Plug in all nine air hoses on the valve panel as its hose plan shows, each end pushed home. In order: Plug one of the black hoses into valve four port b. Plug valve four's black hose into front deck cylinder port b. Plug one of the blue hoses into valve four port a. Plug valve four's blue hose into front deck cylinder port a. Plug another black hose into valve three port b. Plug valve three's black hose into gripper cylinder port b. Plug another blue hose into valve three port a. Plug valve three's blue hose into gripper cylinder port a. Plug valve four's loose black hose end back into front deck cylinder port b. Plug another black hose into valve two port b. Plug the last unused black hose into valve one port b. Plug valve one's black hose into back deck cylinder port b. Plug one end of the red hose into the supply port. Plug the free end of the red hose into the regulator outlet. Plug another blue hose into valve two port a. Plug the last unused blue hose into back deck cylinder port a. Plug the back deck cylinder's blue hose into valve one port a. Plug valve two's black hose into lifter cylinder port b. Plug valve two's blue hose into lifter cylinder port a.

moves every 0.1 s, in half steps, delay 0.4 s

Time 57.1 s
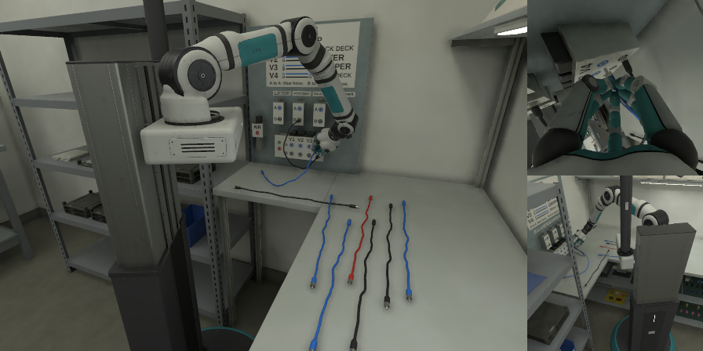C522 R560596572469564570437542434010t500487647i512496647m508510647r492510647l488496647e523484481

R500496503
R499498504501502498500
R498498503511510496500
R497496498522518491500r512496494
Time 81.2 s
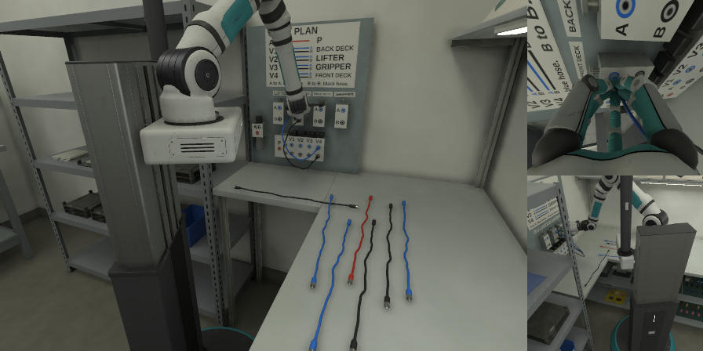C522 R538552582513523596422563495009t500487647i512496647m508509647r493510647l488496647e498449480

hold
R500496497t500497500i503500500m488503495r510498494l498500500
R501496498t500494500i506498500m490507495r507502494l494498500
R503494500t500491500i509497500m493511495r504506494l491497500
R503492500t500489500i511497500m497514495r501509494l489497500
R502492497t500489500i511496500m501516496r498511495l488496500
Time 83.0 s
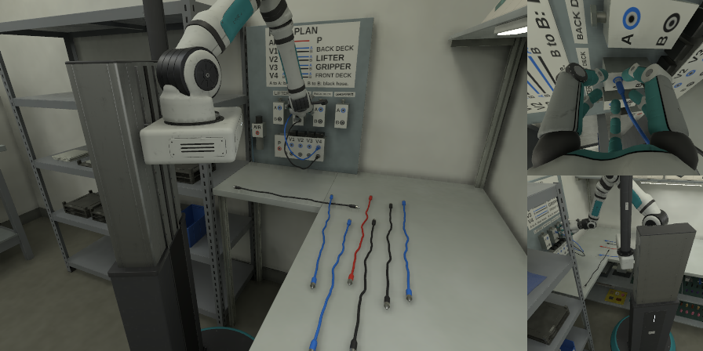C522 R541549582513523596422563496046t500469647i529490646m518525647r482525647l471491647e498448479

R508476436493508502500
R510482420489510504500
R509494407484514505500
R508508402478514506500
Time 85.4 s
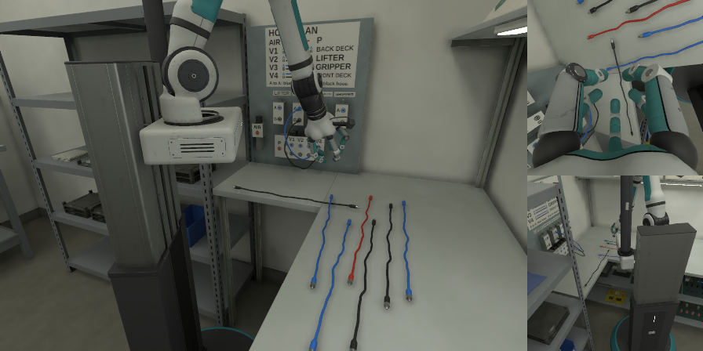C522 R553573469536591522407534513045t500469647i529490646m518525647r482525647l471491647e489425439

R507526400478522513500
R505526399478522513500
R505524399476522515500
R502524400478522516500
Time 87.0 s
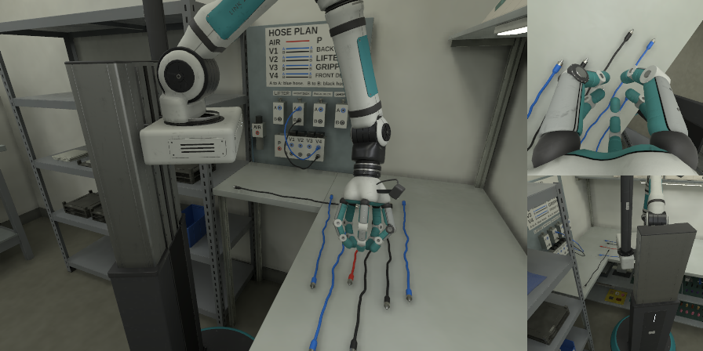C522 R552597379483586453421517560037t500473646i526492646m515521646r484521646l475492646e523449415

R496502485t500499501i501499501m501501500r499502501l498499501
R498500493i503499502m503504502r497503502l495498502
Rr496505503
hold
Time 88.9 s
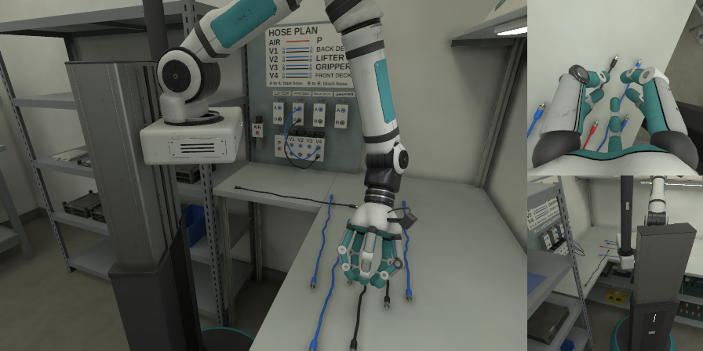C522 R549605364474581448425518564035t500474646i524492646m515520646r485521646l475492646e529460406

R483542475504498498500t500499501i501500501m500500501r500500501l500500501
R491532486t500502499i497501499m498497499r502497499l503501499
R495524494t500499500i502499501m501502501r499502501l498499501
R497516498
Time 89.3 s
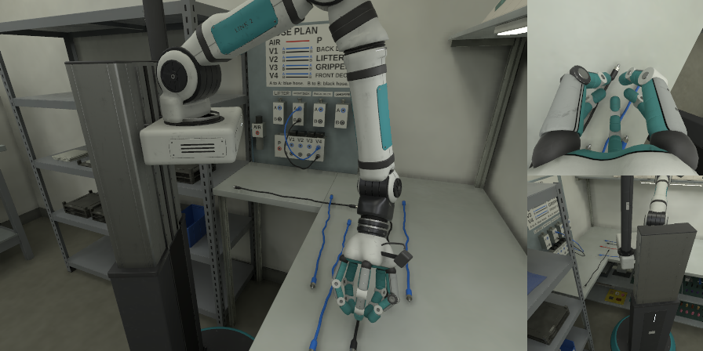C522 R544618354478584450423516562026t500478645i520494644m512517644r488517644l479493644e531469396

R498510499t500499502i502499502m501502502r499502502l498499502
R499506502t500500501i500500501m499500500r500499500l501500500
R499504504t500504498i494502497m496495497r504494497l506502497
R499504504t500506497i491503496m494492496r505492496l508503496
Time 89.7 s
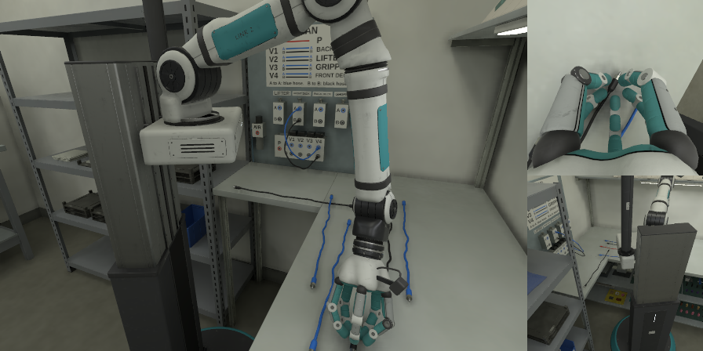C522 R543625351478585451423516562027t500477645i521493645m512517645r487517645l479493645e532474393

R500504503t500504498i494502497m497495498r503495498l505502498
R500502503t500503499i496501499m497496499r502497499l504502499
R499500504i498501499m499498499r501498499
Rt500498502i504499503m502503503r498503503l496500503
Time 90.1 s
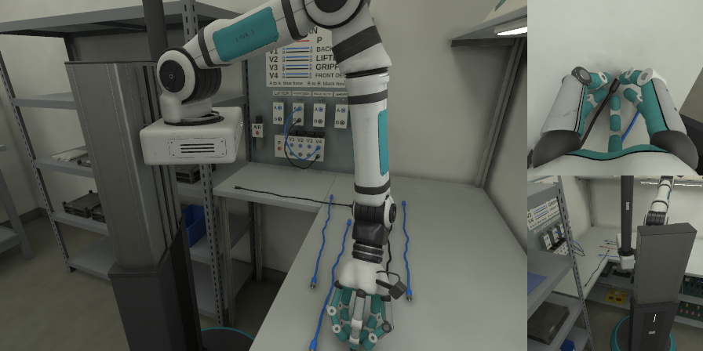C522 R543627352479585451423516562027t500477646i521493646m512517646r488517645l480493645e532475393

Rt500500502i502499503m501501503r498501503l498500503
Rt500502502m501501503r499500503
Ri498500501m499498501r500499502l500501502
R498502499t500504501i497501501m498497501r501498502l501501502
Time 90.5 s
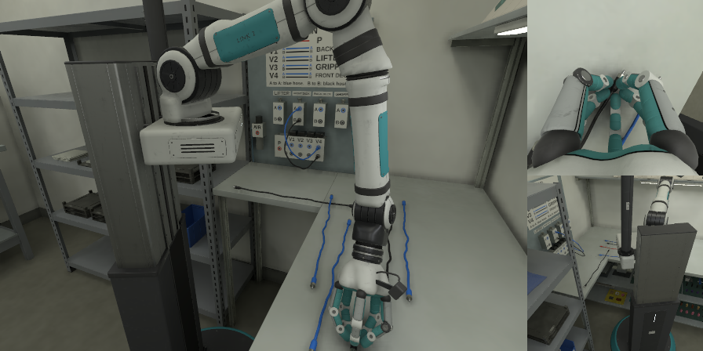C522 R543628353479585451423516562015t500482644i515495643m508511643r492513643l485494643e533476393

Rt500504500i496501500m498497500r501497500l502502501
Rt500501500i499500500m499499500r499499500l499501501
Rt500504498i494502497m496495497r502495498l504503498
Rt500506497i491503495m494492495r504491496l508504496
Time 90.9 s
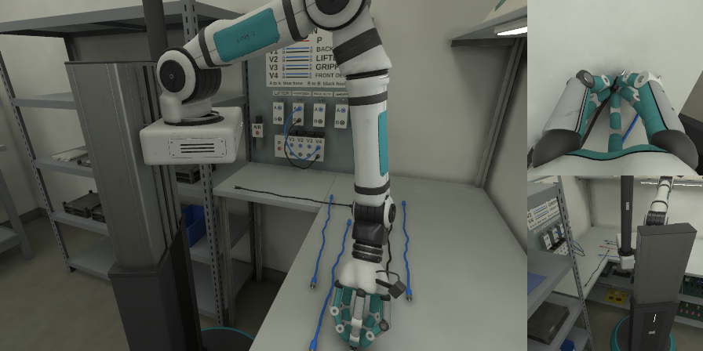C522 R543627353479585451423516562016t500483646i516494646m509513646r492513646l485494646e533476394

R497498500m494492495r505491495l508504496
R497496500t500504498i495502497m496495496r503494496l505504497
R499492502i495502498r503493496l506504497
R500484503t500504498i494503497m495495496r504492495l507504496
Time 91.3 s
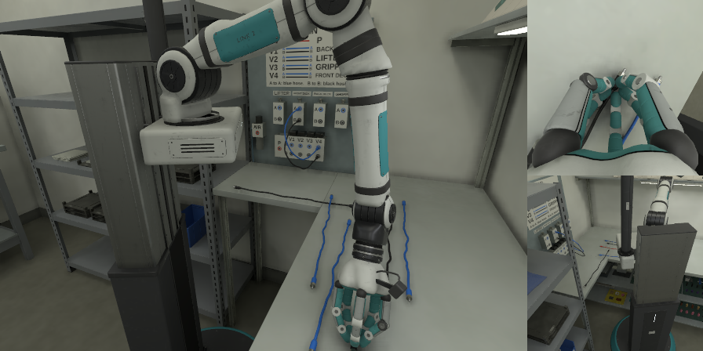C522 R543628353479585451423516562009t500486646i513495646m507510646r494511646l488494646e533476393

R501472506t500499502i501500502m501503502r498500501l498501501
R501462508t500501500i499501500m499499500r500496499l502502499
R502452511t500504498i494503497m495495497r504492496l507504496
R503444512t500500501i500501500m501501500r499498499l500502500
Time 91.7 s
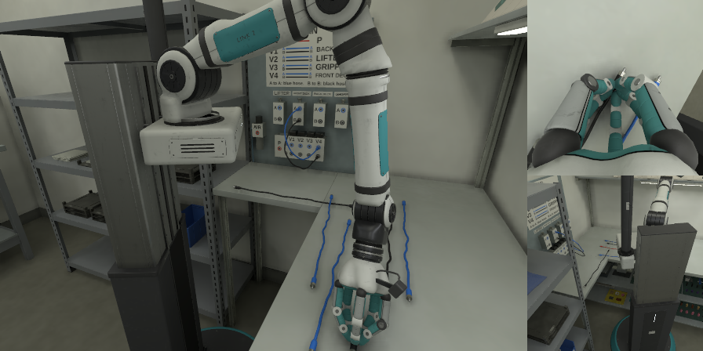C522 R543627353479585451423516562006t500488645i511496645m506507645r494511646l489495646e532474394

R504450511t500499501i501500501m501502501r498499500
R503462510
R501476506r499497499l501503500
hold
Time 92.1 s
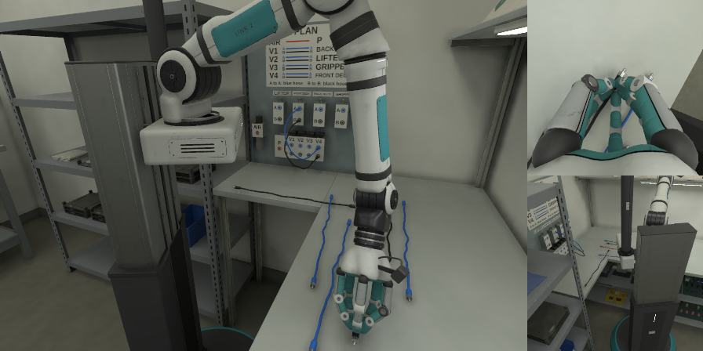C522 R544617355479585451423516562006t500488646i511496646m506508646r494511646l488495646e529465397

R497498500r499496499
R498498499l502503499
hold
Rr500495499l503503498
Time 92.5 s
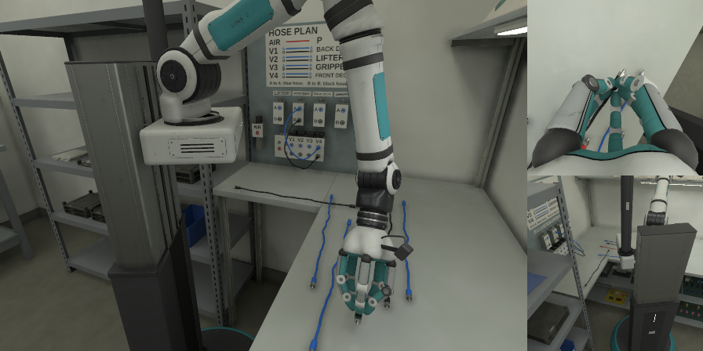C522 R545610357479585451423516561011t500487647i513496647m508510647r492512647l486495647e527461399

Rr500495498
Rl503504498
R502492507501496498500r500495498l503504498
R510478520500490500500r500495498
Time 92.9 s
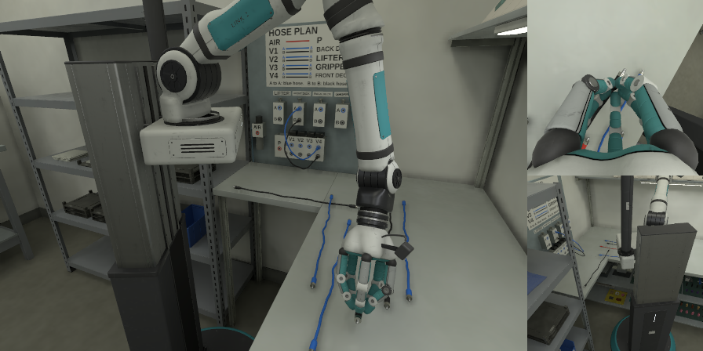C522 R545610357479585451423516562011t500487647i513496647m507510647r492512647l486495648e527461399

R522460534497482500500l504504497
R531446548497476500500
R538438556498472499500l504505497
R540432560497468498500r500494497
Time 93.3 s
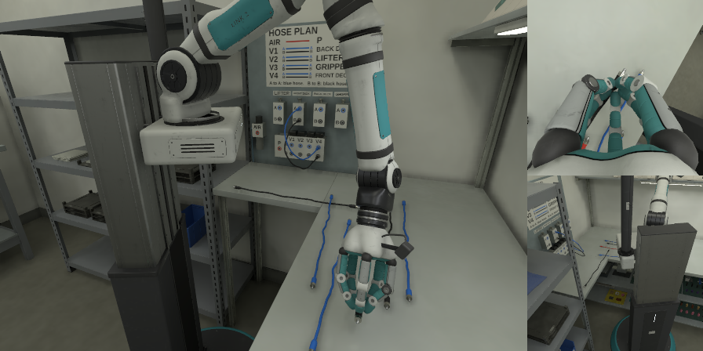C522 R545609358480585451422516560010t500487647i513496647m507510647r492511647l487495648e527459401

R542428564494466498500l504505497
R542428564495468496500
R543428562496468495500
R543428562496468495500i499501499
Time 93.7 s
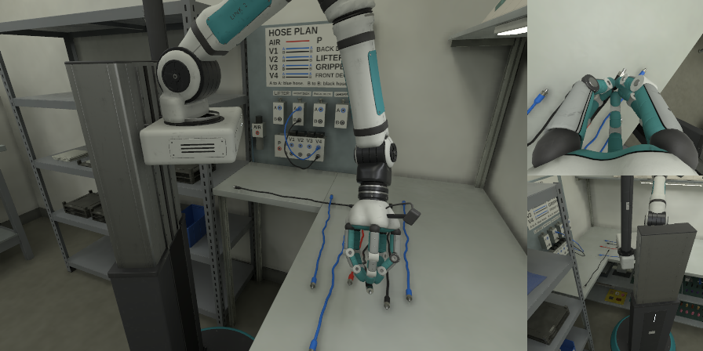C522 R554597369490584446411518543010t500487647i513496647m507510647r492511647l487495647e522448413

R543428562495470494500
R545428561493472492500r499493497l504506497
R543428562493472492500
R543428562496472492500
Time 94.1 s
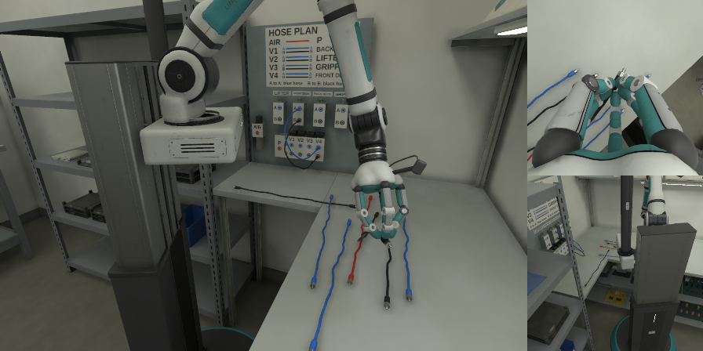C522 R564581383508581442404522518010t500487647i513496647m508510647r493511647l487495647e512437424

R543428559496472489500
R543428559496474489500l505506497
R545428561496474489500
R545428561494476488500r500492497
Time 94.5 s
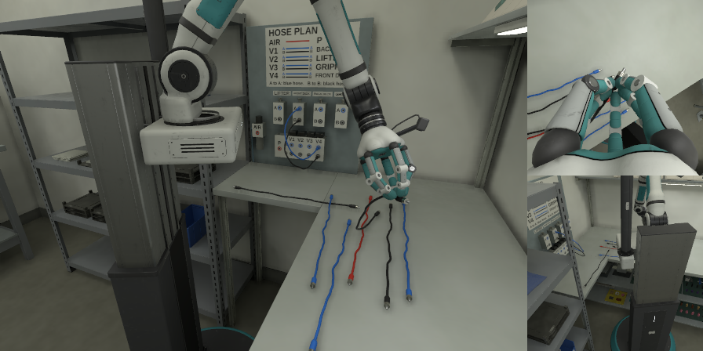C522 R574565398525578442404528495010t500487647i512496646m508510647r492511647l487495647e501430431

R543428559494478488500
R543428559494478488500l505506496
R543428559494478488500
R543428559494478488500l505507496
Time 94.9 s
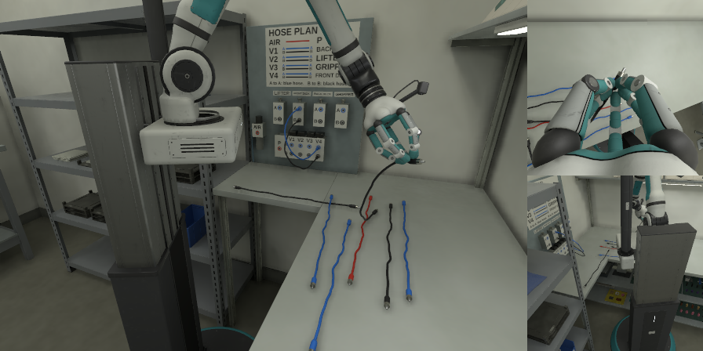C522 R585549412543573446410535475010t500487647i512496646m508510647r492511647l487495647e492425434

R543428559494480488500i500500501r499491497
R543426559494480488500
R543426559494482488500
R543428559495482486500i499500500
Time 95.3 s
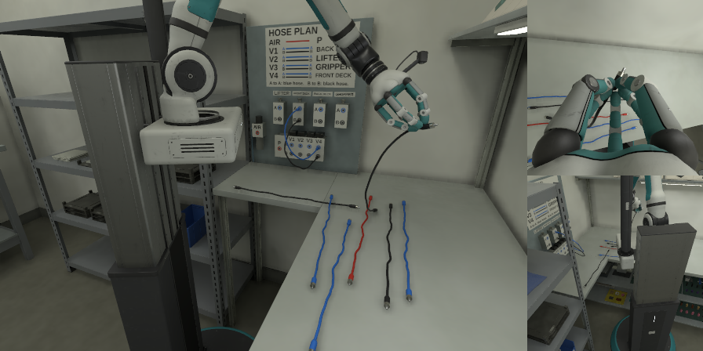C522 R594535425556566450417540461010t500487647i512496646m508510647r493511647l488495647e487424436

R543428562495482486500i499500499r499491496
R541428563494484488500
R533436569490482490500
R522446578486478492500l506508496
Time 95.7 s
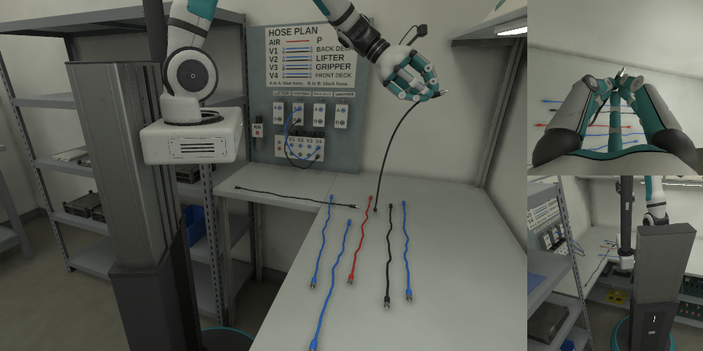C522 R606516441570558457429545445010t500487647i513496647m508510647r492511647l487495647e483423438

R501466583482476497500
R475494581480474503500
R454520573480472507500
R437540561477474510500i499501499
